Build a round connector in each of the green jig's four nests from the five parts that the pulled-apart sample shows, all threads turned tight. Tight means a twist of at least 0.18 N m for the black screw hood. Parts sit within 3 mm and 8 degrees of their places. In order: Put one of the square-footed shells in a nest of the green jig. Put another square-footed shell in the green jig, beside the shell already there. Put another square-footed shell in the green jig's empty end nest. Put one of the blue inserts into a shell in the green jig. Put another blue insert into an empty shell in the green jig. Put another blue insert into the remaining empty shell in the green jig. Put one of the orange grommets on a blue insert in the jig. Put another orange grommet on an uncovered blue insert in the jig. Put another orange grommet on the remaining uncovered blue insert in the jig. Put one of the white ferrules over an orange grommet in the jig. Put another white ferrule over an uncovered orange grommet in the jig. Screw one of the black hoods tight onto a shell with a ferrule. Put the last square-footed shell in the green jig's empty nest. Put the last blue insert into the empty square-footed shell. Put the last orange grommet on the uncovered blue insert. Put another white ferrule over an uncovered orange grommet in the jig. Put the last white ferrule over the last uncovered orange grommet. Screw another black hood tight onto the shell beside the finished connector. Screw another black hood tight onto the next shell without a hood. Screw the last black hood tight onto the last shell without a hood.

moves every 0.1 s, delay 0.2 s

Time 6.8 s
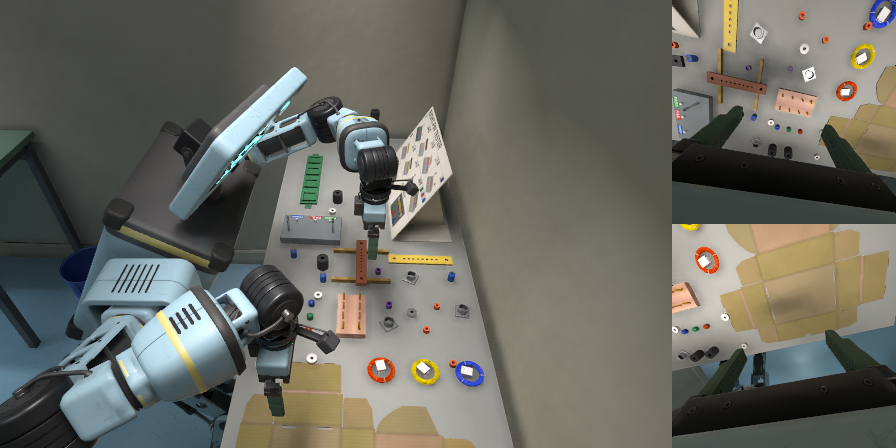C541 R475675355501600501493501400110e410631315 L521683450500600500494500400110e495641523

B515477502
B513479502
B512481501
B511483501
B509485501
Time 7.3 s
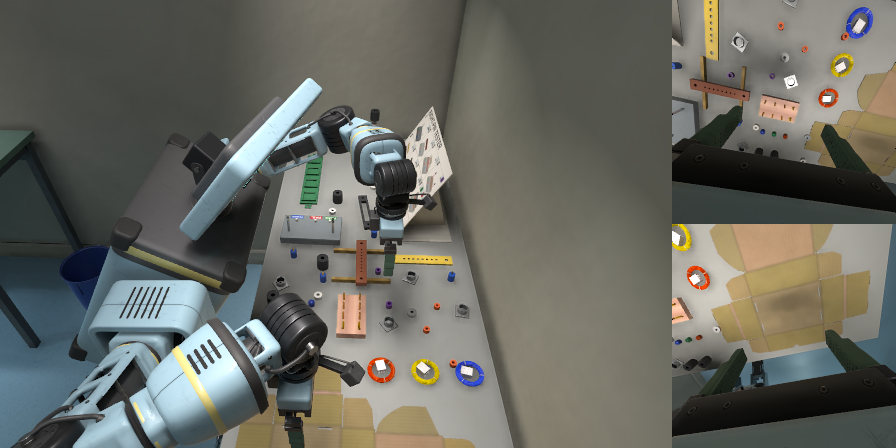C541 R484675342501600501494501400110e419631301 L529683438500600500495500400110e502641510

B508488501
B507490501
B505492501
B503495500
B502497500
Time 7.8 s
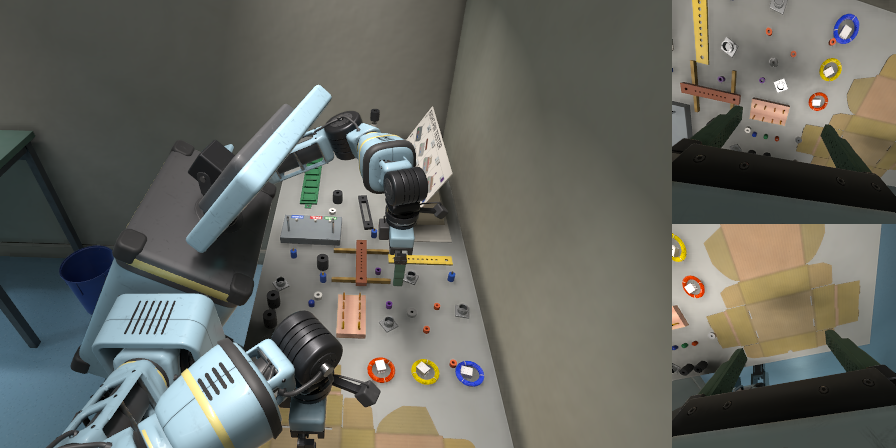C541 R488675335501600501495501400110e424631292 L533683431500600500495500400110e506641502

hold
hold
hold
L503506507500500500460
L507514515500501500460
L511522525500501500460
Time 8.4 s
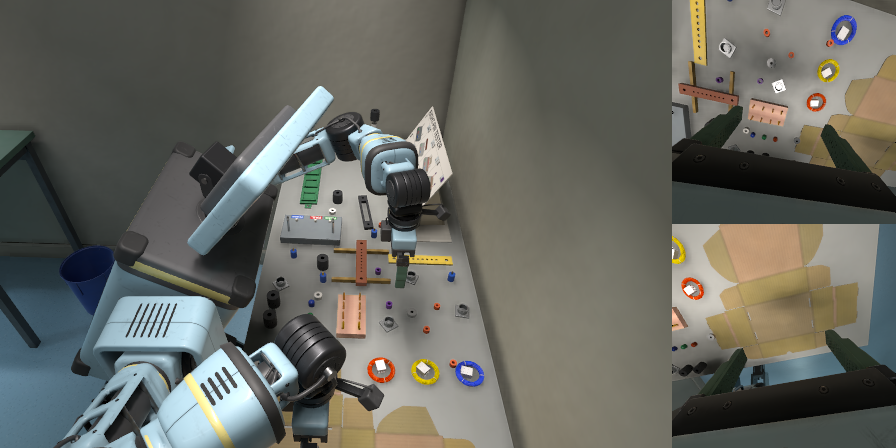C541 R489675334501600501495501400110e425631291 L533683430500600500495500400110e507641501

L513527531500502500460
L515530535500502500468
L516532536500502500500e497517527
L516532536500502500500e495515527
L515532536500502500500
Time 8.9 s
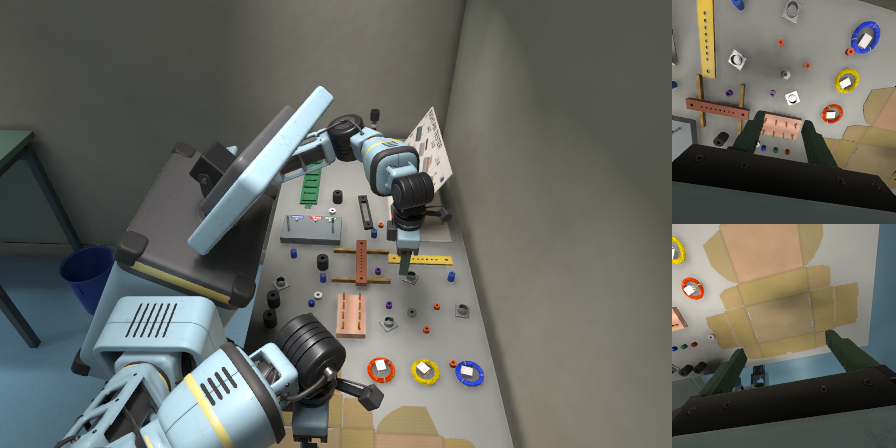C541 R489675334501600501495501400110e425631291 L540697446500600499493499400041e507650516

L515532536
L515534535501502500500
L515534532
L513536529500502500500
L510535523
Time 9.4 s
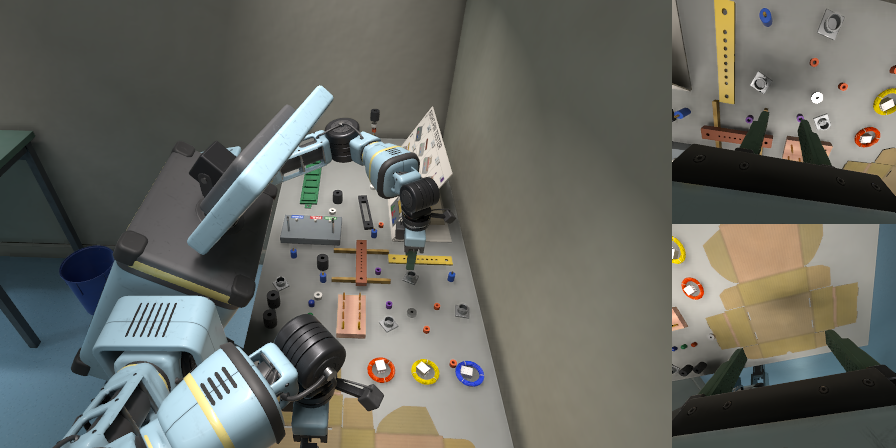C541 R489675334501600501495501400110e425631291 L549715465500600500489500401041e504661528

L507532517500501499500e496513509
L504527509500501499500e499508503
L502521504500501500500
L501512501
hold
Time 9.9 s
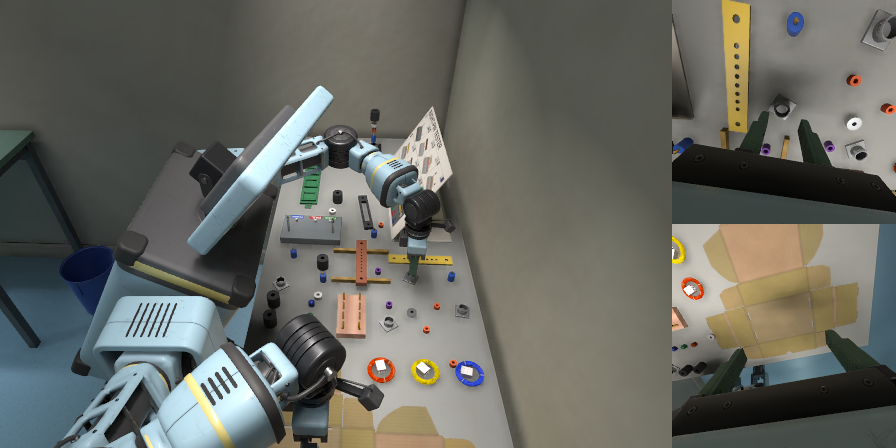C541 R489675334501600501495501400110e425631291 L553731474500600500487500401041e502667532

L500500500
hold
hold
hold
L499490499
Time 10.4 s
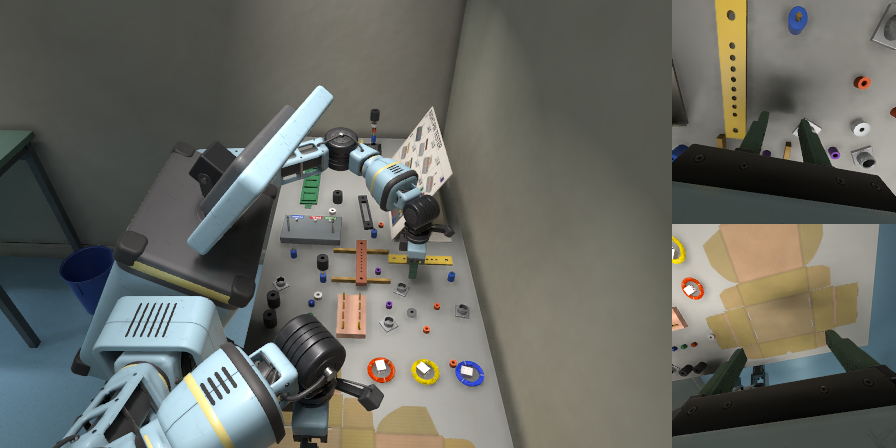C541 R489675334501600501495501400110e425631291 L553734475500600500486500401041e502668532

L497481496
L492481489
L486488482
L484498480
L486508481
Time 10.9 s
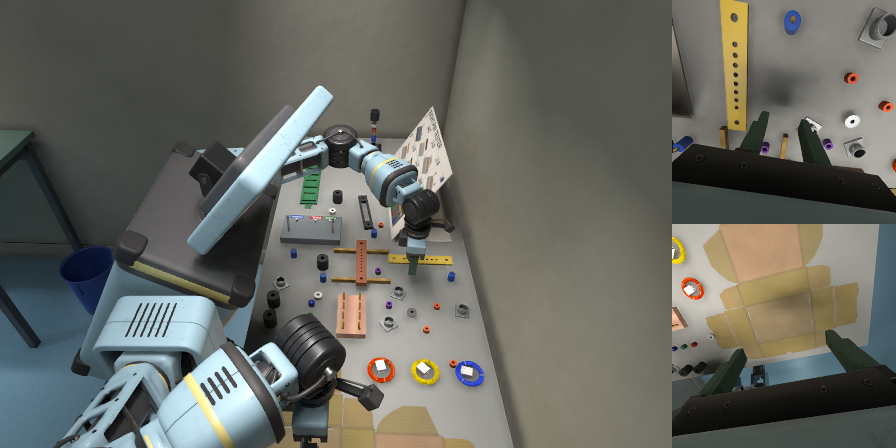C541 R489675334501600501495501400110e425631291 L551728473500600500486500401041e502666531

L490517487
L496519494
L498513498
hold
hold
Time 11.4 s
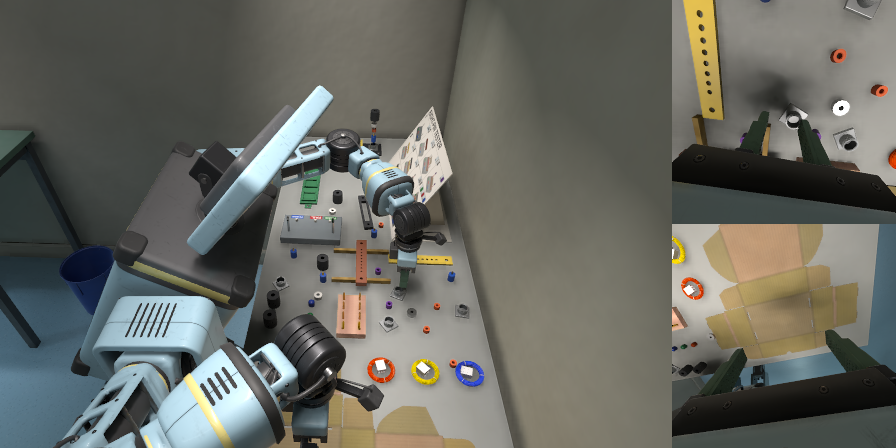C541 R489675334501600501495501400110e425631291 L545733465500600500486500401041e504668529

hold
L500492500500498500500e499491501
L500484500500497500500e499489501
L498482496500496500500e500490499
L495487493500495500500
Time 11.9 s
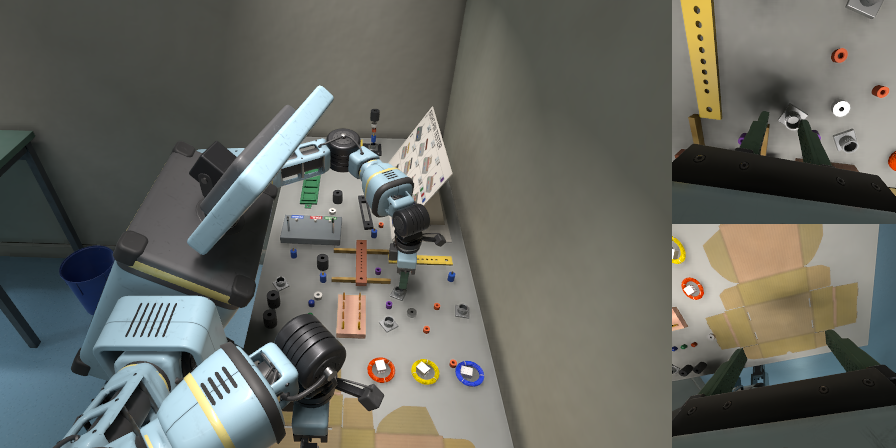C541 R489675334501600501495501400110e425631291 L545731464500600500488500401041e504667529

L494498491500495500500
L494510492500495500500
L496517495500496500500
L499517498500497500500
L500510500500498500500
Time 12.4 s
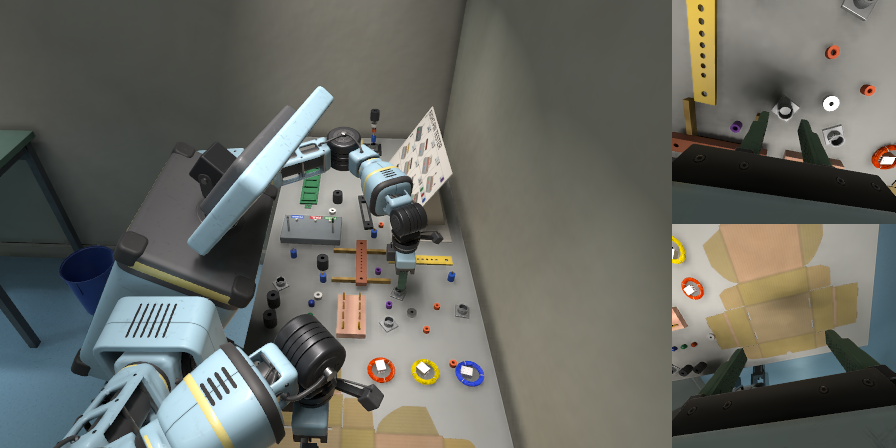C541 R489675334501600501495501400110e425631291 L542731461500600500498500400041e505666527

hold
L500500500
hold
L500501500
L500505500
L500509500
L500512499
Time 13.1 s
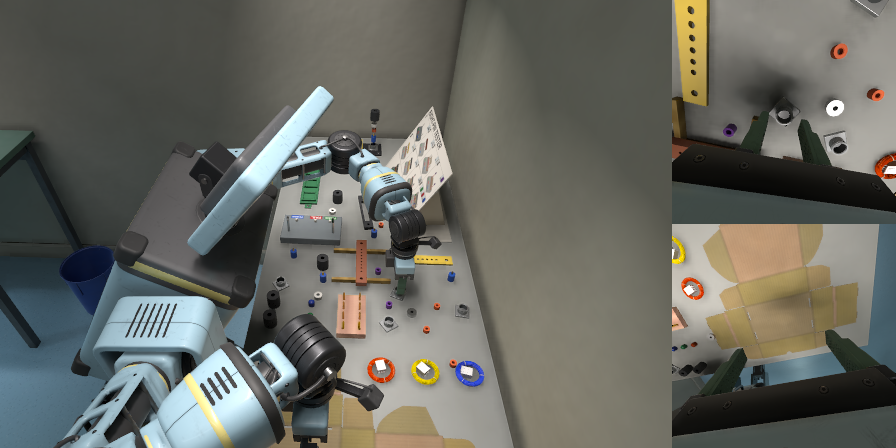C541 R489675334501600501495501400110e425631291 L542734461500600500499500400041e505668527

L500512499
L500509500
L500505501
hold
L500501500
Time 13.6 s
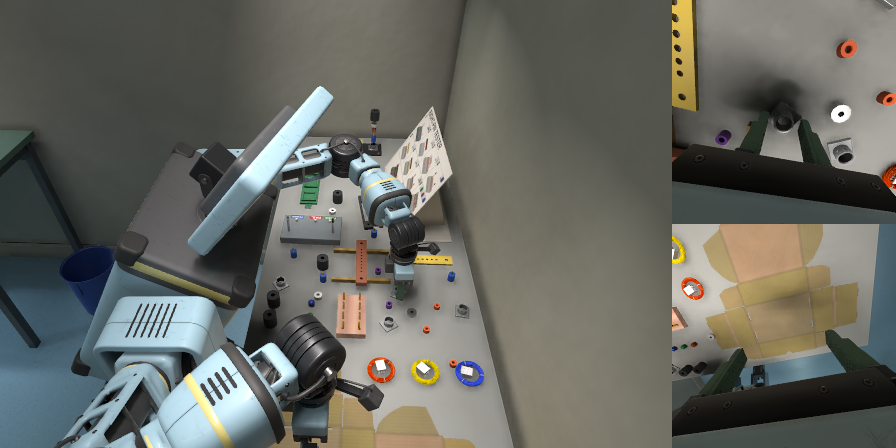C541 R489675334501600501495501400110e425631291 L542739460500600500499500400041e505671526

hold
hold
L500500500500500500480
hold
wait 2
L500495500
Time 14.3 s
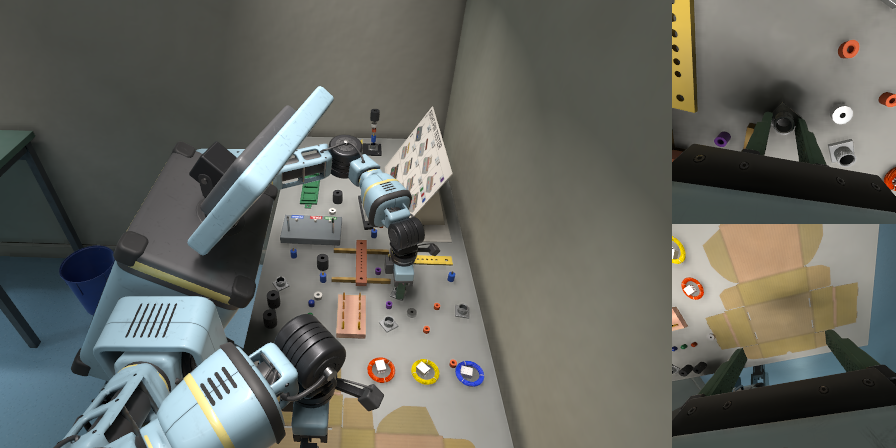C541 R489675334501600501495501400110e425631291 L542740461500600500499500400026e505671526

L500485500500500500495
L499476502
L498473506500499500500e496485507
L495476513500498500500e493485512
L492480521500498500500e488488520
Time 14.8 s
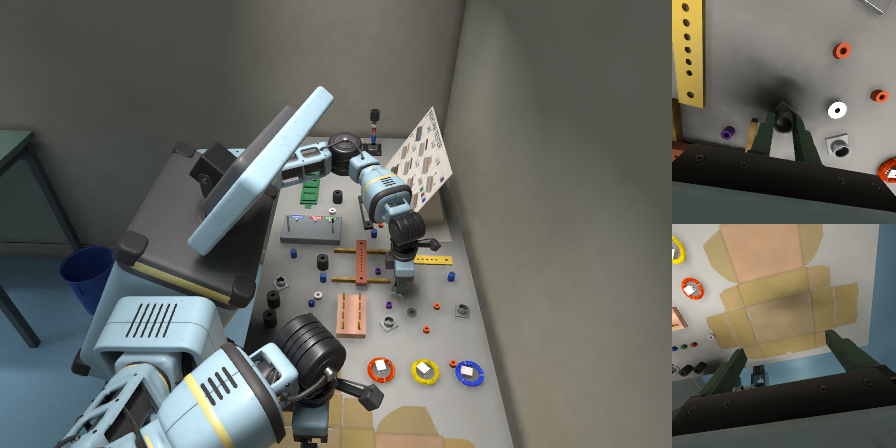C541 R489675334501600501495501400110e425631291 L542733461500600500500500400025e504667528

L489486529500498500500
L487492536500497501500
L485496541500497501500
L484497545500497500500
L483499548500497500500e465500538
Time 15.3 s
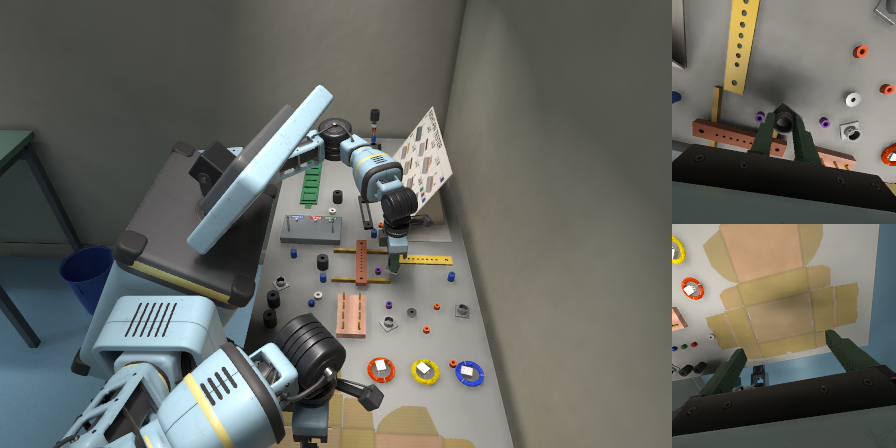C541 R489675334501600501495501400110e425631291 L537725476500600500504500400025e494664543

L482500549500497500500e463500534
L481500549500496501500
L482499549500496500500
L482501550501497500500
L483500549501497500500
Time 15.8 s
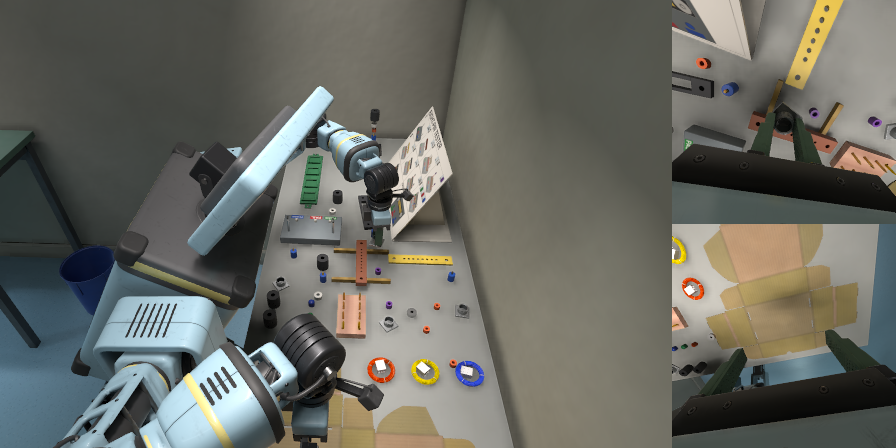C541 R489675334501600501495501400110e425631291 L528724499500600499510499400025e478665558

L482500549500497501500
L482500549500496500500
L483499549500496500500
L483499549501497500500
L482500549501497500500
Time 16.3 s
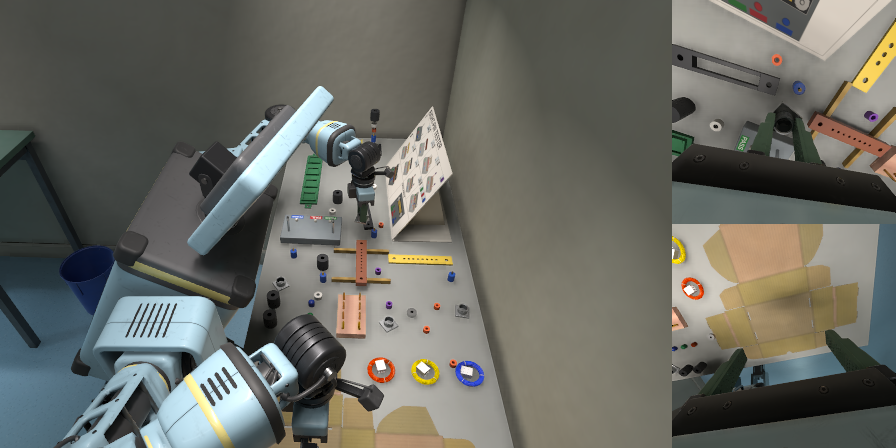C541 R489675334501600501495501400110e425631291 L518724526500600499516499401025e455669570

L482500549500497500500
L483500549500496500500
Re500500500 L483500549500496500500e471507501
L482500549501497501500e474508500
L482500549501497500500
